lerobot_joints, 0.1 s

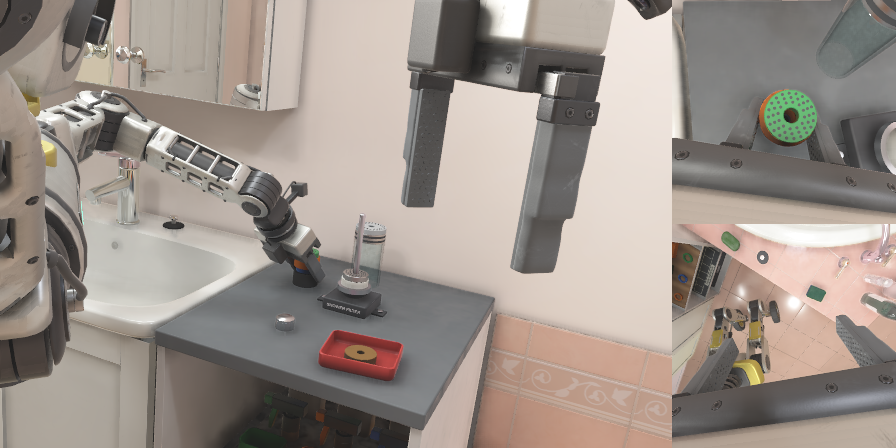R joints 5 134 23 96 -41 106 -159, 310 -347 364, 0 0 -100, 0 -100 0, 110. L joints 102 74 -119 103 49 -53 -106, 520 447 26, 58 28 -77, 43 -90 0, 46. Torso joints 371. Base. Camera 96 -659 453, 38 89 -27, 93 -36 11
{"right_j1.pos": 4.6, "right_j2.pos": 133.5, "right_j3.pos": 23.1, "right_j4.pos": 96.0, "right_j5.pos": -41.4, "right_j6.pos": 106.5, "right_j7.pos": -158.9, "right_grip.pos": 100, "left_j1.pos": 101.9, "left_j2.pos": 73.8, "left_j3.pos": -119.4, "left_j4.pos": 103.2, "left_j5.pos": 48.6, "left_j6.pos": -53.4, "left_j7.pos": -106.3, "left_grip.pos": 42, "t1.pos": 371.1, "forward.pos": 0.0, "left.pos": 0.0, "turn_left.pos": 0.0}

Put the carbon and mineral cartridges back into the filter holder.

{"right_j1.pos": 4.6, "right_j2.pos": 133.5, "right_j3.pos": 23.1, "right_j4.pos": 96.0, "right_j5.pos": -41.4, "right_j6.pos": 106.5, "right_j7.pos": -158.9, "right_grip.pos": 100, "left_j1.pos": 102.5, "left_j2.pos": 74.0, "left_j3.pos": -119.1, "left_j4.pos": 103.5, "left_j5.pos": 49.2, "left_j6.pos": -53.9, "left_j7.pos": -107.0, "left_grip.pos": 37, "t1.pos": 371.1, "forward.pos": 0.0, "left.pos": 0.0, "turn_left.pos": 0.0}
